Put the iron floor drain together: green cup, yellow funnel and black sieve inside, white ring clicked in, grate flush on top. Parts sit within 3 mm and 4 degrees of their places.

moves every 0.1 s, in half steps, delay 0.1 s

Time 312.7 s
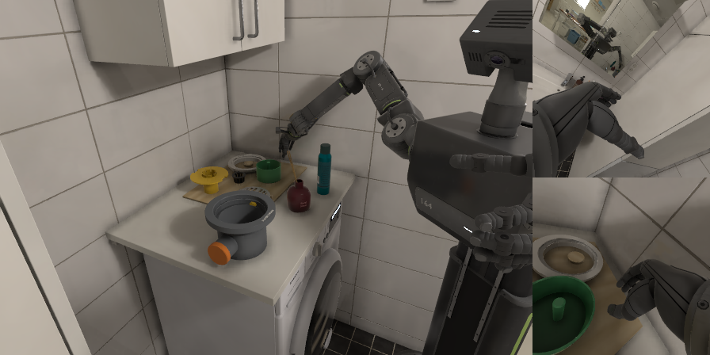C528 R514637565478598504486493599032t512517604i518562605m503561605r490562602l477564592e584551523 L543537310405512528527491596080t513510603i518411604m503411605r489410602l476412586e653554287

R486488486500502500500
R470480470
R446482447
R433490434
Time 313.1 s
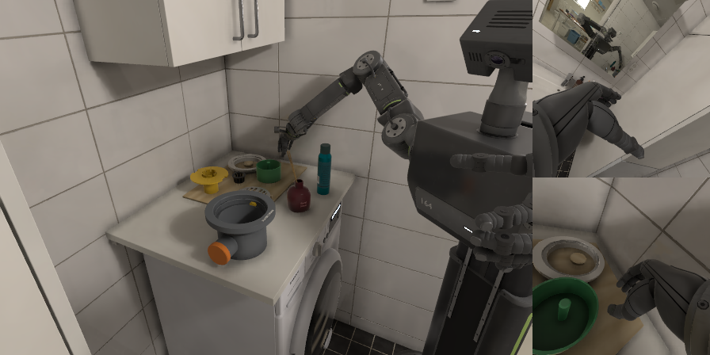C528 R512636563479598504487493599032t512517604i518562605m503561605r490562602l477564592e583551523 L543537310405512528527491596080t513510603i518411604m503411605r489410602l476412586e653553287

R433504436
R447512449
R467512468
hold
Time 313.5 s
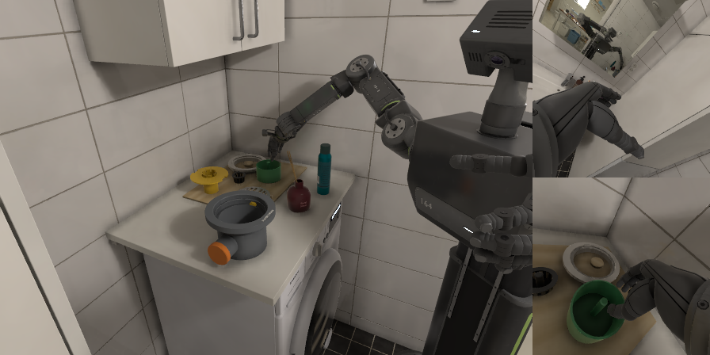C528 R501636554479598504487493599032t512517604i518562605m503561605r490562602l477564592e577554524 L543537310405512528527491596080t513510603i518411604m503411605r489410602l476412586e653553287

R497502494
hold
hold
hold
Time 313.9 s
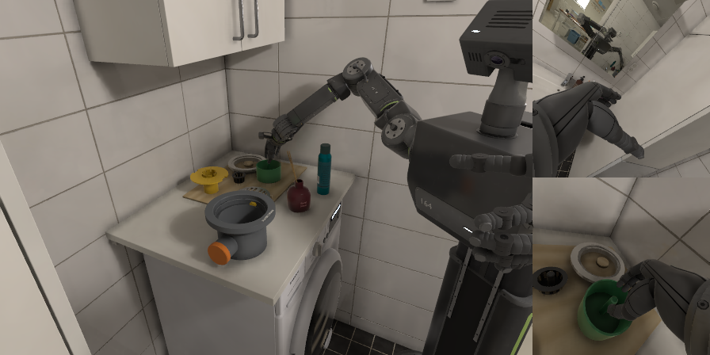C528 R499637552479598504487493599032t512517604i518562605m503561605r490562602l477564592e576556524 L543537310405512528527491596080t513510603i518411604m503411605r489410602l476412586e653553287

R502510500t500505500i500495500m500495500r500495500l500495500
R504520499
R504524499t500505500i500495500m500494500r500495500l500495500
R502522500t500504500i500495500m500494500r500495500l500495500
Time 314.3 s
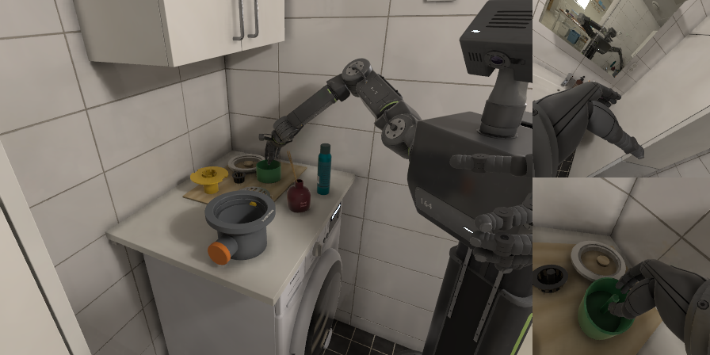C528 R499639552479598504487493599024t513521604i518558605m503557605r490558602l477560592e575556524 L543537310405512528527491596080t513510603i518411604m503411605r489410602l476412586e653554287

R502514500t500504500i500495500m500494500r500495500l500495500
R502508500t500504500i500495500m500494500r500494500l500495500
Rt500504500i500495500m500494500r500494500l500494500
Rt500504500i500495500m500494500r500494500l500494500
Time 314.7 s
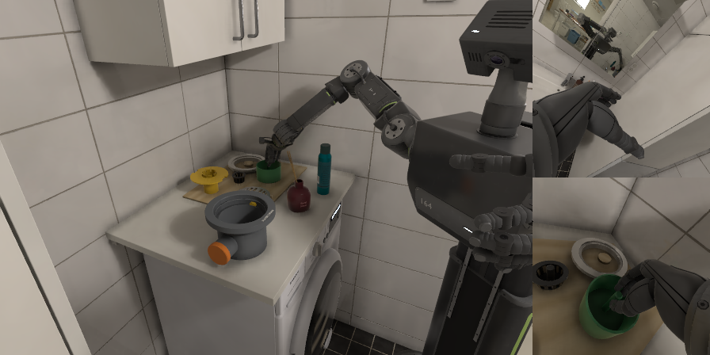C528 R499642552479598504487493599013t513525604i518552605m503550606r490552602l477554592e574558524 L543537310405512528527491596080t513510603i518411604m503411605r489410602l476412586e653554287

Rt500504500i500495500m500494500r500494500l500494500
Rt500499500i500494500m500499499r500494500l500494500
Rt500504499i500498499m500499499r500495500l501495500
Rt501510497i500497498m500498498
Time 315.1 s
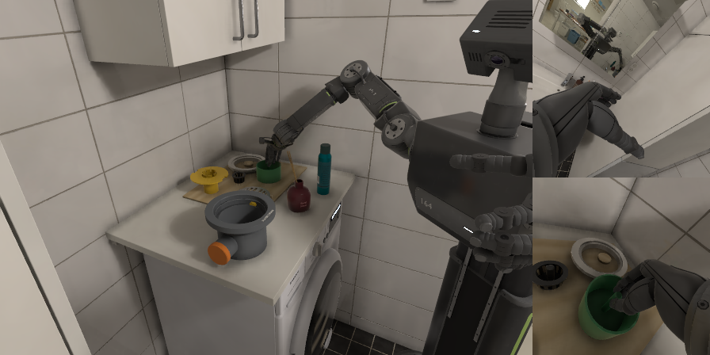C528 R499642552479598504487493599009t513526605i518548606m503547606r489545603l476547592e574558524 L543537310405512528527491596080t513510603i518411604m503411605r489410602l476412586e653554287

Rt501513496i500497498
R502496500t501509497
R501480496t500508498i499495499m500496499r500499500l500499500
R500458488i499494498
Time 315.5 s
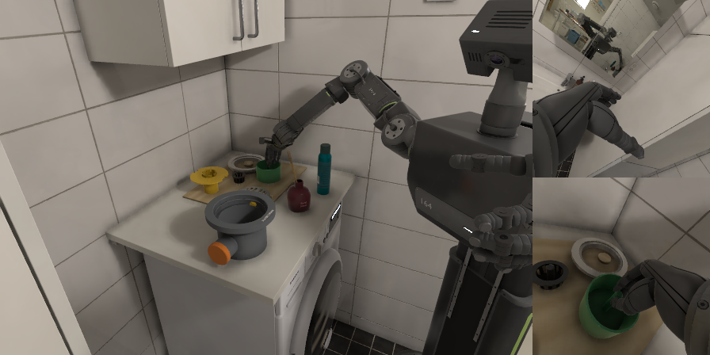C528 R499642552479598504487493599007t513529604i518549605m503547605r490542603l477544592e574558524 L543537310405512528527491596080t513510603i518411604m503411605r489410602l476412586e653554287

R495434462500496500500e524478497
R489418435500494500500
R484414409500486500500t501510497
R481416392500480500500t501511496i500494498
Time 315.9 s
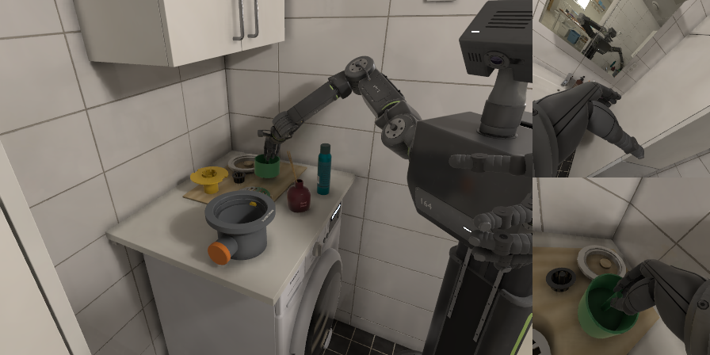C528 R498631545479598504485493599007t513528605i518548605m503546606r490542603l477543592e577555524 L543537310405512528527491596080t513510603i518411604m503411605r489410602l476412586e653554287

R478424380500472500500t501513496
R477430374498468500500m501496498
R477436370498464500500t500511497i499493498e493486493
R476442368498462500500e482480488
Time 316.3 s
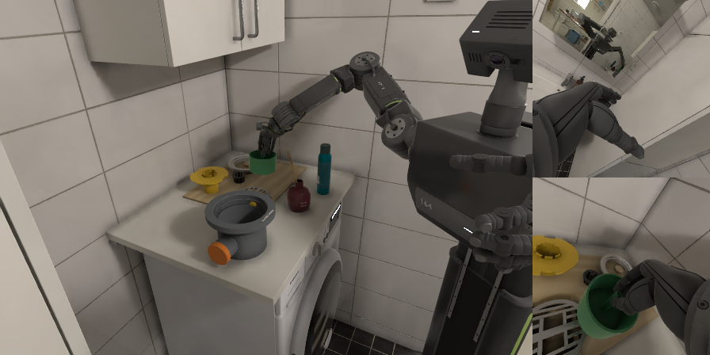C528 R494620528478598501472493596006t513529604i518549605m503546606r490542603l477543592e579551523 L543537310405512528527491596080t513510603i518411604m503411605r489410602l476412586e653553287

R476448366500460500500e473470481
R476452364498458500500e469462476
R473456362498458500500e460468475
R473458360498458500500e454470472
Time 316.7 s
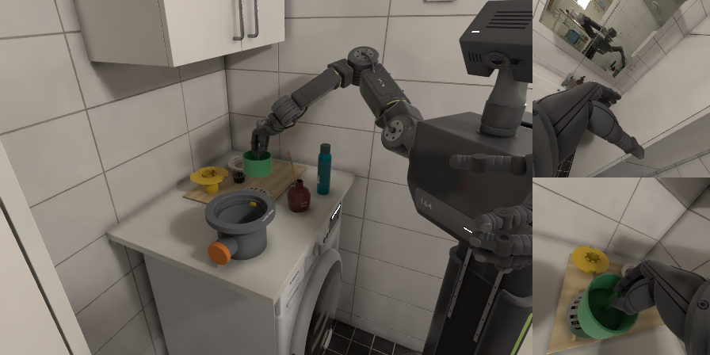C528 R489610503479598496449493586007t513528605i518549606m503546606r490542603l477543592e575547520 L543537310405512528527491596080t513510603i518411604m503411605r489410602l476412586e653553287

R473464360498460500500e446476471
R473468360498460500500e440468460
R475474358498464500500e435460448
R475482356498468502500e427460439
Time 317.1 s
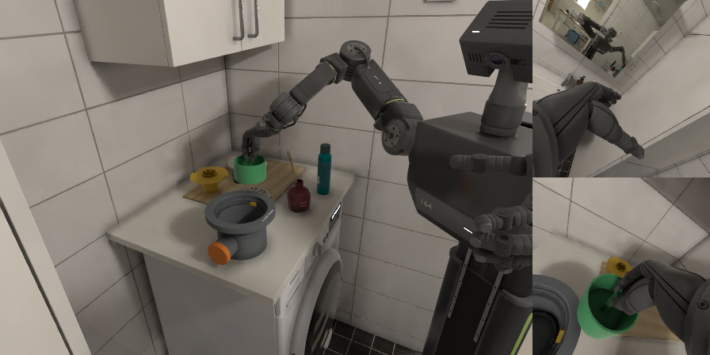C528 R484604480481598492431493572007t513528605i518549606m503546606r490542603l477543592e566542515 L543537310405512528527491596080t513510603i518411604m503411605r489410602l476412586e653553287

R475494358498474502500e420464430
R476506364496480501500e419470422
R479522390e426482427
R485530419e439500448
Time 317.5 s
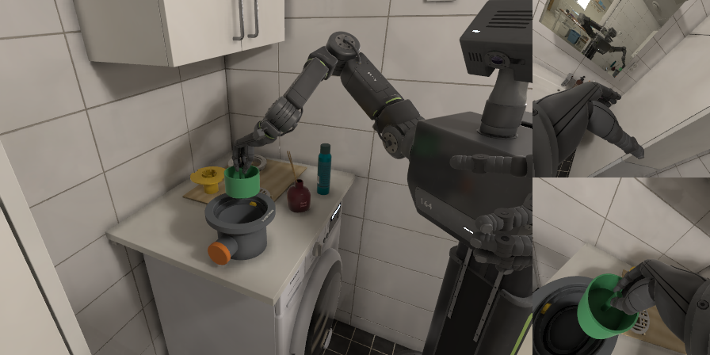C528 R480603457482598489422492562006t513528605i518549606m503546606r490542603l477543592e553535503 L543537309405512528527491596080t513510603i518411604m503411605r489410602l476412586e653553287

R494526452498496500500e458510471
Re478510489
hold
hold
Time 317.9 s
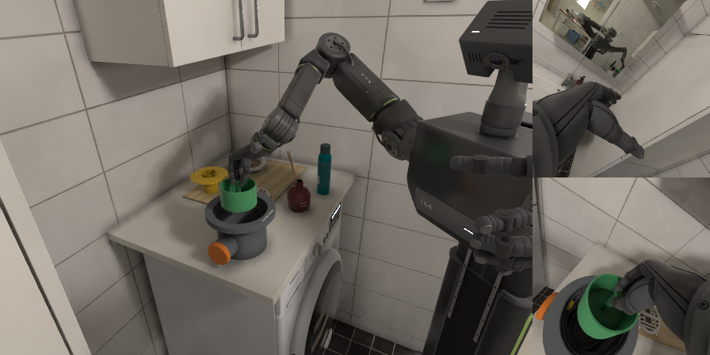C528 R478607449482598488421493560006t513528605i518549606m503546606r490542603l477543592e545535496 L543537309405512528527491596080t513510603i518411604m503411605r489410602l476412586e653554287

R502500502498500500500
hold
hold
R502516500506500499500
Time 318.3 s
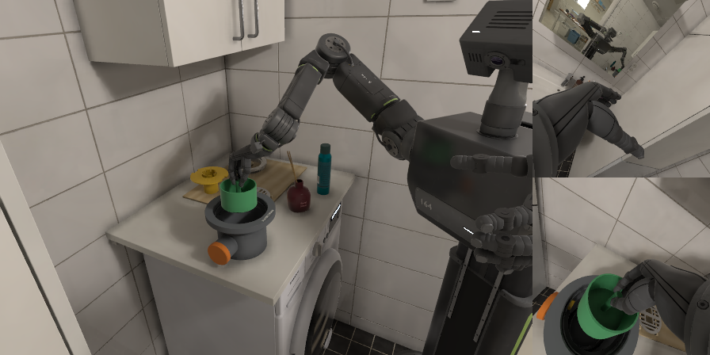C528 R478607449482598488421493560006t513528605i518549606m503546606r490542603l477543592e545535497 L543537309405512528527491596080t513510603i518411604m503411605r489410602l476412586e653554287

R502536500510500497500
R502568500510500497500
R502594500
R502612500
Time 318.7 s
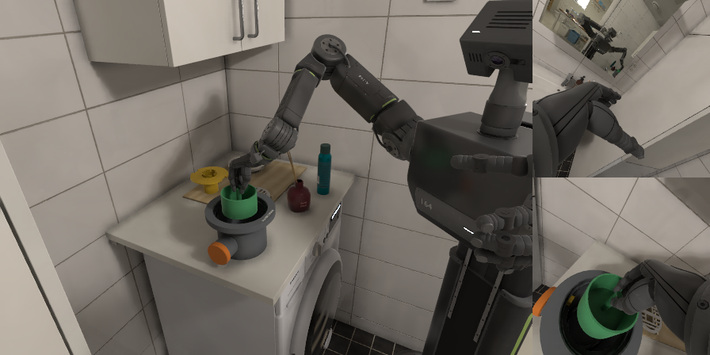C528 R478615449483598492421491560006t513528605i518549606m503546606r490542603l477543592e542536494 L543537309405512528527491596080t513510603i518411604m503411605r489410602l476412586e653554287

R502616502
R502602502
R504582501
R504556501
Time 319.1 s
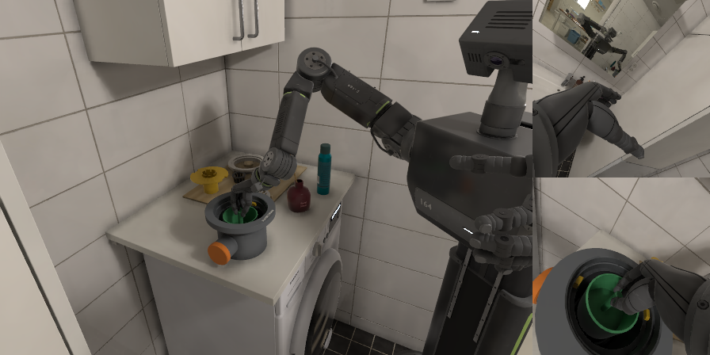C528 R478633449484598493421491560006t513528605i518549606m503546606r490542603l477543592e532543489 L543537310405512528527491596080t513510603i518411604m503411605r489410602l476412586e653554287

R504536499
R504522499
R502514500
R502510502
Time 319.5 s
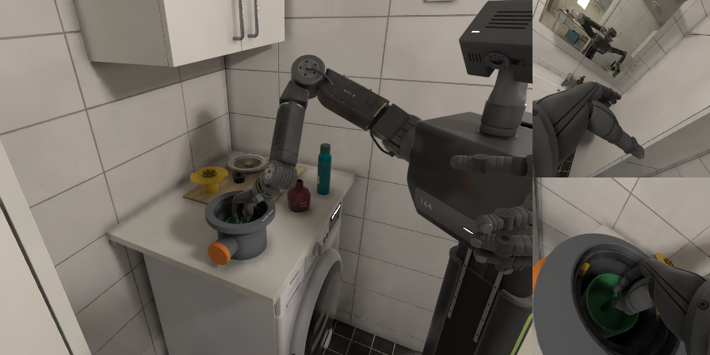C528 R478640448484598492420491560006t513528605i518549606m503546606r490542603l477543592e529547487 L543537309405512528527491596080t513510603i518411604m503411605r489410602l476412586e653554287

R502508502
R502506502
R502506500
R500506500
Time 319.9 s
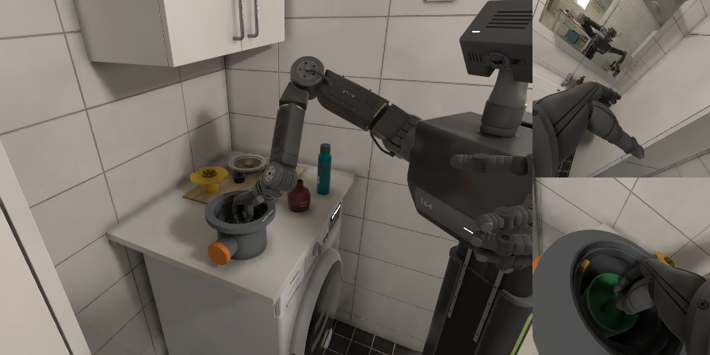C528 R478641449483598492421491560006t513529604i518549606m503547606r490542603l477543592e528548487 L543537310405512528527491596080t513510603i518411604m503411605r489410602l476412586e653554287

hold
hold
R500502500t501508498i499494498m500496499
R500498500t500503499i500498499m500499499
R502496500t500499500i500501500m500501500r500501500l500501500
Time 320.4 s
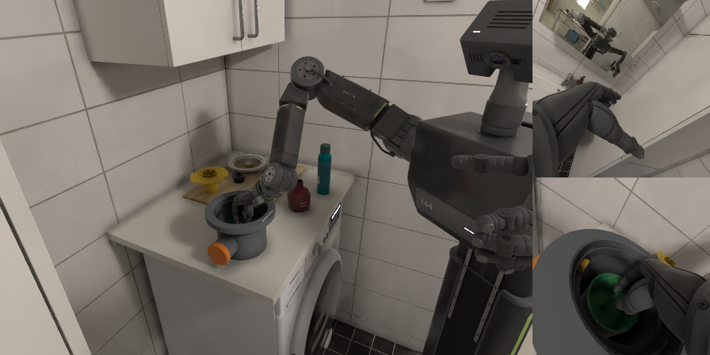C528 R478641449483598492421491560006t512529604i518549606m503547606r490542603l477543592e528548487 L543537310405512528527491596080t513510603i518411604m503411605r489410602l476412586e653554287

R502490500t500499500i500501500r500502500l500502500
R502478500t500498500i500502500m500502500r500503500l500503500
R502468500t500498500i500502500m500503500r500503500l500503500
R502470502t500495500i500506500m500508500r500507500l499507500
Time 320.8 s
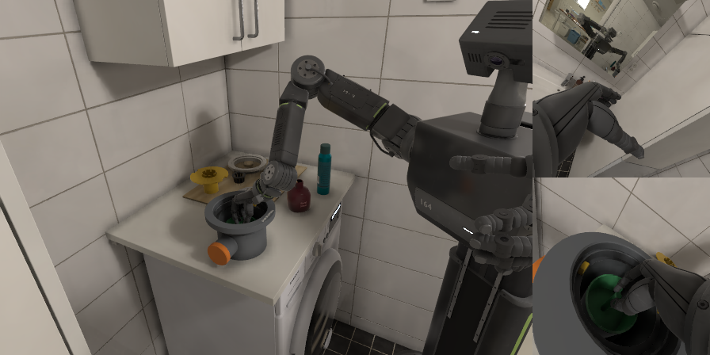C528 R478640448484598492420491560011t512526605i518551606m503549606r490544602l477546592e529548487 L543537309405512528527491596080t513510603i518411604m503411605r489410602l476412586e653554287

Rt500493500i500507500m500509500r500512500l500512500
Rt500495500r500510499l500511500
Rt500498500r500509500
Rl500504500
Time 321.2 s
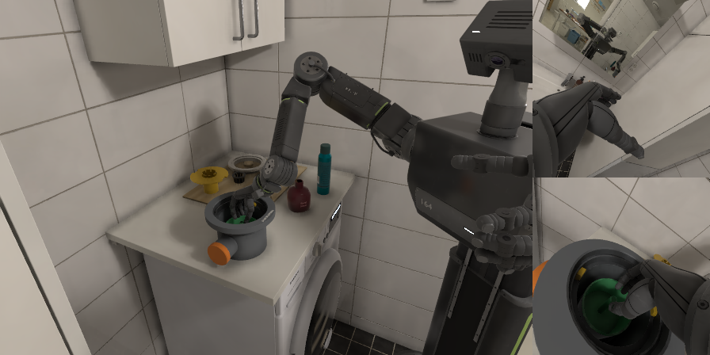C528 R478637448484598492420491560025t512520605i518557606m503558606r490555602l477557592e530546488 L543537309405512528527491596080t513510603i518411604m503411605r489410602l476412586e653554287

Rm500500499
hold
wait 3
R504512501497500506500t500506500i500493500m500495501r500494500l500495500
R506522501493500511500
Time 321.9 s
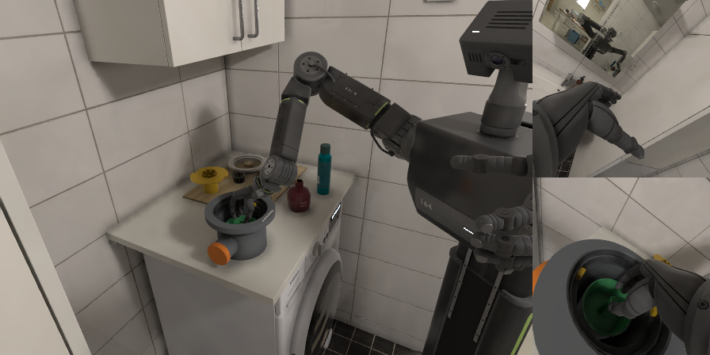C528 R478637448484598492420491560025t512521605i518558606m503558605r489558602l477560592e530546488 L543537309405512528527491596080t513510603i518411604m503411605r489410602l476412586e653554287

R506526501493498511500t500506500i500493500m500495500r500494500l500495500
R504520501t500505499i500493499m500494499r500494500l500494500
R502512502t500505500i500493500m500494500r500494500l500494500
R502506502t501500500i500496500m500494500r500494500l500494500
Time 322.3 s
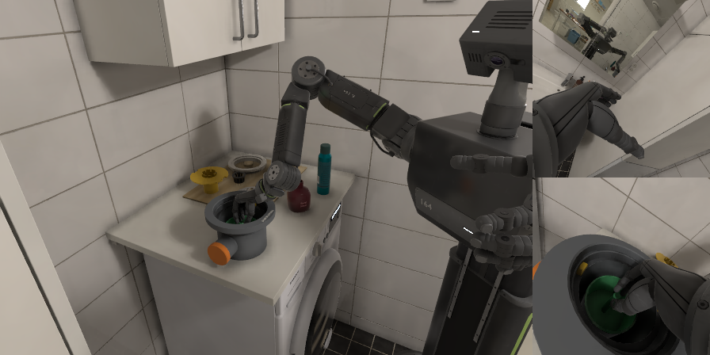C528 R479640448479597489421489560012t512527605i518550606m503552605r489551603l476554592e529549489 L543537310405512528527491596080t513510603i518411604m503411605r489410602l476412586e653554287

Ri500499499m500495500r500494500l501494500
Rm500494500r500495500l501494500
Rt500506498i499494498m500499499r500494500l500494500
Rt500511497i499491498m501499499
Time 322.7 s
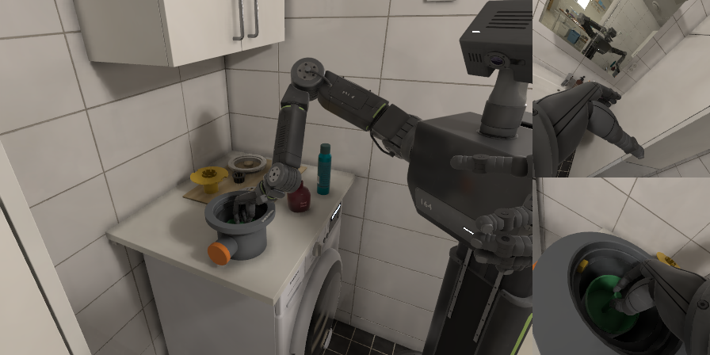C528 R479641448478597489421489560009t513526605i518549606m503546606r489544603l477546592e529549489 L543537309405512528527491596080t513510603i518411604m503411605r489410602l476412586e653554287

Rt500512497
Rm501498499
R502496500t501510497m500497498
Ri499491497
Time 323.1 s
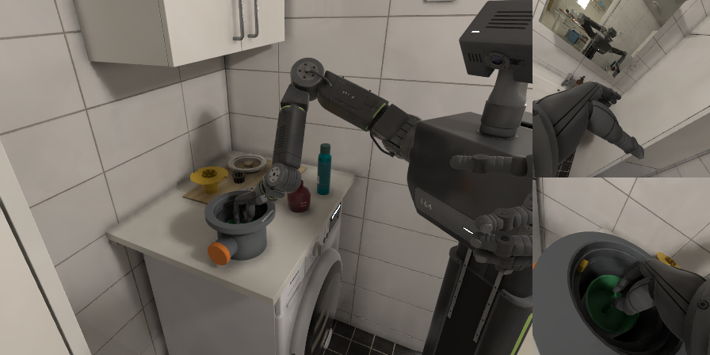C528 R479641448478597489421489560007t512528605i518548606m504547606r489540603l476542592e529550489 L543537309405512528527491596080t513510603i518411604m503411605r489410602l476412586e653554287

R504496499
R506496499
R506498499
R504500501500500498500t501511497
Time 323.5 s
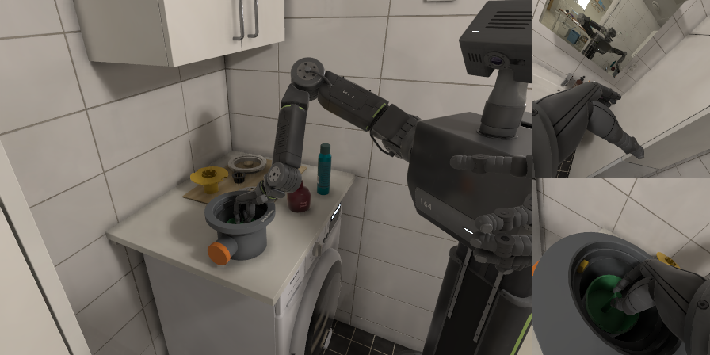C528 R479641448478597489421489560007t512528605i518548606m503547605r489540603l476542592e529549489 L543537309405512528527491596080t513510603i518411604m503411605r489410602l476412586e653554287

R500502502499500496500
R498504502497500494500
R498504502
R499504504497502496500t501511497i499490497
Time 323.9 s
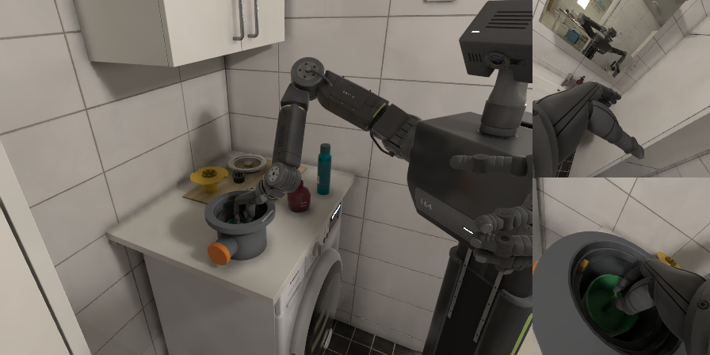C528 R479641448480597489420491560006t512529605i518548606m503547605r489540603l476542592e529549489 L543537309405512528527491596080t513510603i518411604m503411605r489410602l476412586e653554287

Rt502512496i499489496m501496498
R500502502500500498500
hold
hold
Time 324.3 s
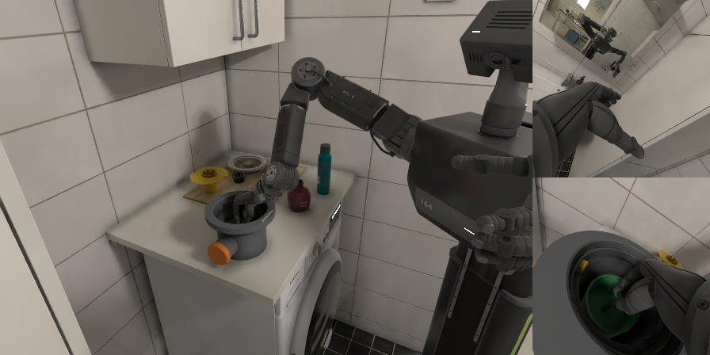C528 R478641448481597488421492560006t512528605i518548606m504547605r489540603l476542592e529549489 L543537309405512528527491596080t513510603i518411604m503411605r489410602l476412586e653554287

hold
R502500502t501510497i500493498m500497499
R502496502t500503499i500498499m500499499
Rt500499500i500501500m500501500r500501500l500501500
R502492502t500499500i499501500m500501500r500502500l500502500
R502468502t500498500i499502500m500502500r500503500l500503500
